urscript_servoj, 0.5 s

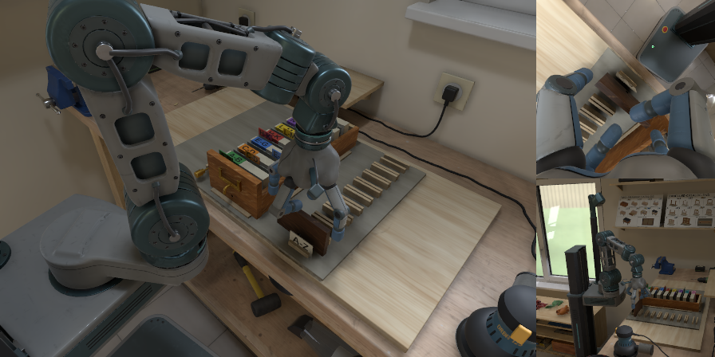R joints 64 -31 -13 131 0 62 -111, 340 -281 108, -1 1 -100, 19 98 0, 143, tips 0 -81 157, 21 0 124, 0 81 157, -21 0 124. Torso joints 576. Base. Camera -105 -494 604, 63 42 -65, 57 -82 2
servoj([1.1164, -0.5473, -0.2230, 2.2808, -0.0029, 1.0907, -1.9416])
rq_move(28)
set_thumb([0.000, -0.081, 0.157])
set_index([0.021, 0.000, 0.124])
set_middle([0.000, 0.081, 0.157])
set_ring([-0.021, 0.000, 0.124])
set_torso([0.576])
set_base([0.000, 0.000, 0.0000])

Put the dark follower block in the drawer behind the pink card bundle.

servoj([1.1162, -0.5477, -0.2088, 2.3054, -0.0020, 1.0507, -1.9414])
set_index([0.021, 0.000, 0.125])
set_middle([0.000, 0.082, 0.158])
set_ring([-0.021, 0.000, 0.125])
set_base([0.000, 0.000, -0.0002])
